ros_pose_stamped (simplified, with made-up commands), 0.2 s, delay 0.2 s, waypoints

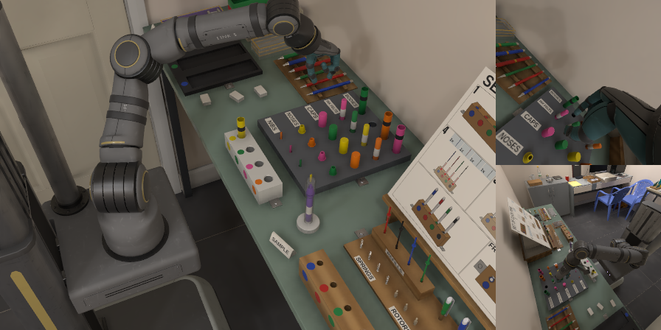R 552 76 141, -1 0 -100, 100 1 -1, 15, tips 13 21 104, 12 59 106, 6 37 62. Base. Camera 57 -767 872, 24 65 -72, 92 -38 -4
pose: {position: {x: 0.5516, y: 0.0764, z: 0.1406}, orientation: {x: -0.702, y: -0.712, z: 0.004, w: 0.001}}
gripper: {position: 0.0146}
thumb: {thumb_x: 0.0127, thumb_y: 0.0206, thumb_z: 0.1044}
index: {index_x: 0.0125, index_y: 0.0588, index_z: 0.1057}
middle: {middle_x: 0.0056, middle_y: 0.0367, middle_z: 0.0620}
base: {forward: 0.0000, left: 0.0000, turn_left: 0.000}

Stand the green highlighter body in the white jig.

pose: {position: {x: 0.6503, y: 0.0705, z: 0.1180}, orientation: {x: -0.707, y: -0.707, z: -0.001, w: -0.001}}
gripper: {position: 0.0148}
thumb: {thumb_x: 0.0128, thumb_y: 0.0204, thumb_z: 0.1044}
index: {index_x: 0.0133, index_y: 0.0588, index_z: 0.1057}
middle: {middle_x: 0.0055, middle_y: 0.0370, middle_z: 0.0608}
base: {forward: -0.0002, left: -0.0005, turn_left: -0.001}
